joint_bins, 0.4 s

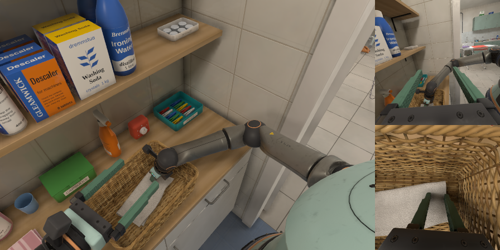R joints 74 17 -90 77 -125 72 66, 572 -67 907, 40 -1 -92, -2 -100 1, 34. L joints 45 43 -7 121 -66 65 -22, 387 96 1314, 19 -98 -7, -98 -18 -4, 80. Torso joints 413. Camera 141 200 1725, 48 -49 -73, -72 -69 -1

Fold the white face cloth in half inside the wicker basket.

128 127 128 127 128 128 128 64 128 128 128 128 128 128 128 255 128
